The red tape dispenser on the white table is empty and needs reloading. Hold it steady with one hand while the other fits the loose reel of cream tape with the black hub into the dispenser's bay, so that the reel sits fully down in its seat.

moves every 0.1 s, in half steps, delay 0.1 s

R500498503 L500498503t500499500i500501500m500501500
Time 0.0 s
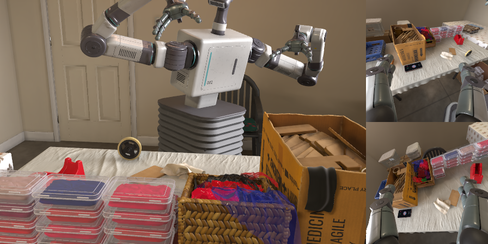C516 R494505546504549413406532513126t500425646i512574647m488574647e409520609 L608534601455534417413503548126t500575645i512426647m488426647e670569716

R496498504503496503500t500506500i500494500m500494500 L493500498500502500500t500494500i500506500m500506500
R490498504508490509500t500512500i500489500m500489500 L486506491501506499500t500488500i500512500m500512500
R484498504513484516500t500511500i500489500m500489500 L478512486501512496500t500488500i500512500m500512500
R482500504515478519500t500509499i500490499m500490499 L475514483503514494500t500490500i500511500m500511500
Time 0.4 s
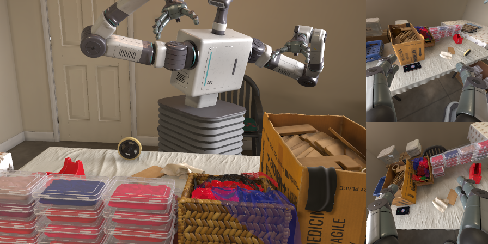C516 R492506547507554416404526509111t500435646i512564647m488564647e409521610 L605536599452535420415504552110t500564646i512437647m488437647e669570713

R480502505518476521500t500507500i500489500m500489500 L471516481503516494500t500493500i500511500m500511500
R480504505518476521500t500506500i500489500m500489500 L468516478503516494500t500495500i500511500m500511500
R480508505519474523500t500506500i500488500m500488500 L464520474503518494500t500495500i500511500m500511500
R480510505519474523500t500506500i500489500m500489500 L462520473503518494500t500494500i500511500m500511500
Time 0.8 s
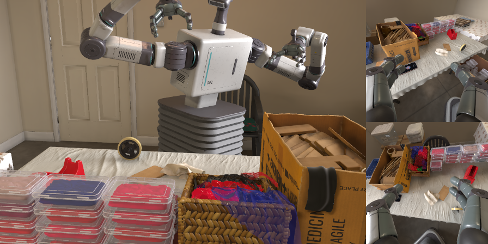C516 R489507547511564424401512496093t500442646i512553647m488553647e408523611 L599539595446539425421506561092t500557646i512448647m488448647e669572706

R480514505519476523500t500507500i500489500m500489500 L464522474503520494500t500493500i500511500m500511500
R480516505519476523500t500508500i500488500m500488500e498488513 L464520474504520493500t500492500i500512500m500512500
R480520505519476523500t500509500i500495500m500495500e498482521 L464522474504518493500t500491500i500512500m500512500
R480522505519474523500t500509500i500495500m500495500e498480521 L461520474503520494500t500491500i500512500m500512500
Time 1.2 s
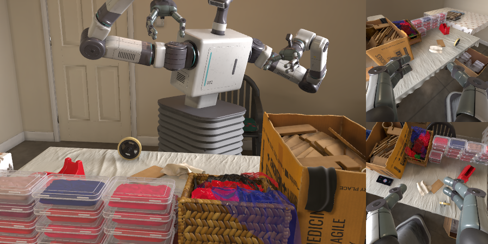C516 R485511548512576436402497478071t500451646i512539647m488539647e408523612 L591544589437543435431507572071t500549646i512461647m488461647e666574695

R482526507519474523500t500509500i500497500m500497500e500478523 L461522474503520494500t500491500i500505500m500505500
R482528507519476523500t500509500e501480518 L462522473504520493500t500491500i500506500m500506500
R482532504519476523500t500503499i500494499m500494499e503478517 L462522473504518493500t500489500
R482534504518474521500t500512498i500487498m500487498e504474518 L462520473503518494500t500499499i500502499m500502499
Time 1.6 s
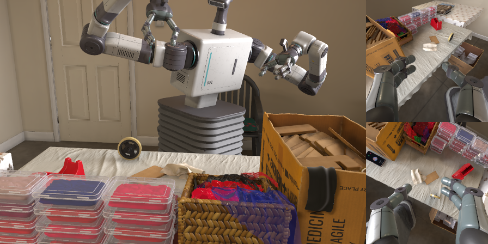C516 R481517549509586450409486460057t500461646i512536647m488536647e407519618 L583550583431548446442508581051t500538646i512470647m488470647e662575683

R482538507519474523500t500502500i500499500m500499500e503478514 L461520474503520494500t500490498i500509498m500509498
R482542507519474523500i500503500m500503500e505472514 L461520474504520493500t500496500i500501500m500501500
R483546505519476523500e507472510 L462522473504518493500t500495500
R483548505519476523500i500504500m500504500e506480503 L462520473503520494500t500496500i500501500m500501500
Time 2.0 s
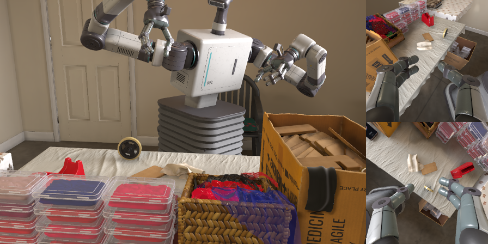C516 R477527550503593463422479442050t500465646i512532646m488532646e408514622 L575555577426553458454507589039t500530645i512475646m488475646e657574673

R483552505518476521500 L464522474503520494500t500499500i500498500m500498500
R483556505519474523500e504488490 L462522473504520493500
R483556505519474523500e508470500 L461520471504518493500
R482560507519476523500e510468499 L461520474503518494500
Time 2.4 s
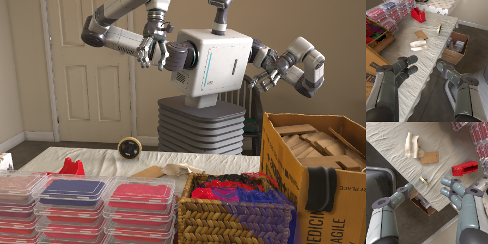C516 R473538550493597476437477425053t500464646i512535646m488535646e409511623 L567560571424557470468506595039t500529645i512473646m488473646e651573662

R483564508518476524500 L462522475503518494500
R484566507518474524500 L462520473503520494500
R483570505519474523500 L462522473503518494500
R483574505518474521500 L464520474503518494500
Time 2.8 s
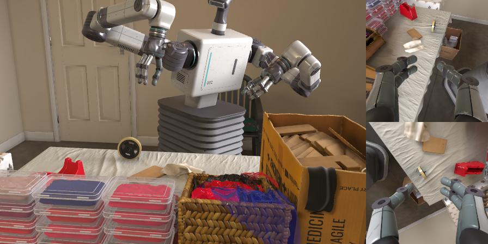C516 R469553551479597487456479413053t500464646i512535646m488535646e411507621 L559565565422561483482504598040t500529645i512473646m488473646e643570653

R483578505518474521500 L465518478503516494500
R484578507519476523500 L468516478503516494500
R484582507519476523500 L469516480503516494500
R484582507518476521500 L472514480503514494500
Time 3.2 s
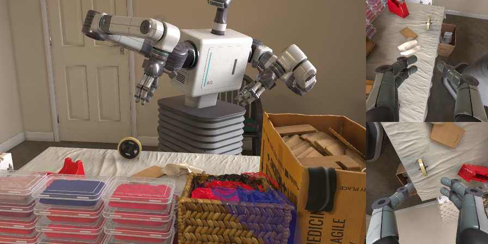C516 R465570552465594496475487404053t500464646i512535646m488535646e412505615 L552569560424564494494502600040t500529645i512472646m488472646e634567644

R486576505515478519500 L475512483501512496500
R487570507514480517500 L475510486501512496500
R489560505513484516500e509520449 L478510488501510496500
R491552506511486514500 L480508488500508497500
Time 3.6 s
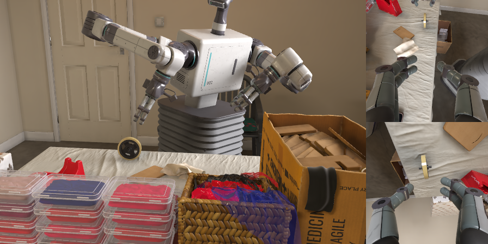C516 R462586553453588500492496400053t500464646i512535646m488535646e415506606 L546573556425567503504500600040t500529645i512472646m488472646e625562638

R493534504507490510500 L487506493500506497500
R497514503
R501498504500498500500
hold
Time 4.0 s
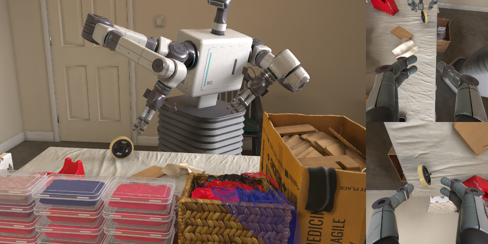C516 R460592553448585501498500400053t500464646i512535646m488535646e416508600 L544574554427568506508500600040t500529645i512472646m488472646e621560635

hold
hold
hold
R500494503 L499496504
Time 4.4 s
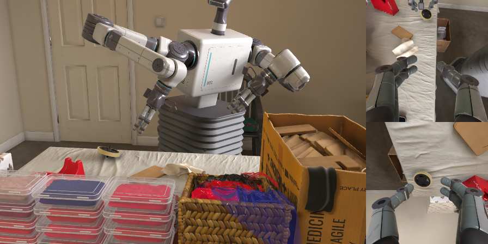C516 R460592553448585501498500400053t500464646i512535646m488535646e416508600 L544574554427568506507500600040t500529645i512472646m488472646e621560635

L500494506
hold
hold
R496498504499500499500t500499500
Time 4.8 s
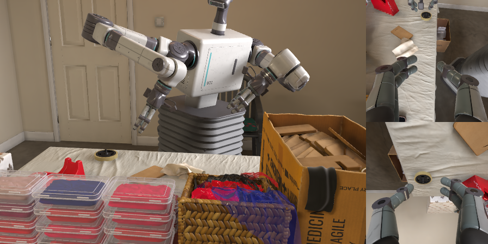C516 R460592553448585501498500400053t500464646i512535646m488535646e416508600 L544574555427568505507500600040t500529645i512472646m488472646e621560636

R476502507497504491500t500494500i500506501m500506501
R453506512497506483500t500488500i500512501m500512501
R432510516497510477500t500484500i500516500m500516500
R419518517498510475500t500482500i500518500m500518500
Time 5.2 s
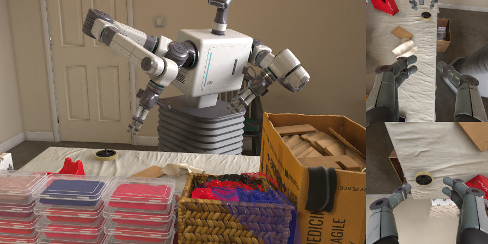C516 R454593554455589501495499400069t500456646i512542647m488542647e415504608 L544574554427568506507500600040t500529645i512472646m488472646e621560635

R413526517496510470500t500483499i500517499m500517499e487490599
R419530517496510470500t500489500e487506588
R425530514498510475500e491514568
R435530513497508477500t500498500
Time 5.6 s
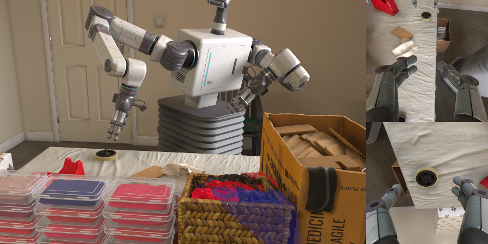C516 R437600557474597503487499401105t500438646i512561647m488561647e412501629 L544574555427568505507500600040t500529645i512472646m488472646e621560636

R445528512497508480500i500501500m500501500
R457522511497506486500
R474512508497504491500
R490502504
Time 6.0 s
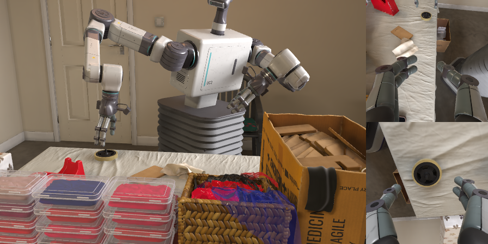C516 R427606559486599502482500402107t500437646i512562646m488562646e411504638 L544574555427568505507500600040t500529645i512472646m488472646e621560635

R499496501500500500500
R501496501
R500500503t500502500i500497500m500497500
R501514504t500504501i500496501m500496501
